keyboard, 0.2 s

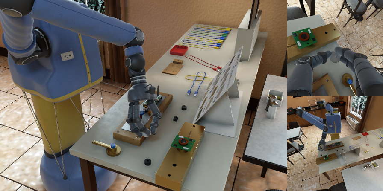R 5 679 857, 16 80 -58, -84 -20 -50, 17, tips 0 -23 176, 15 7 176, -15 26 179. Base. Camera 816, -1 52 85, 100 1 0

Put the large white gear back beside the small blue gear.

> a1 r2 w45 x15
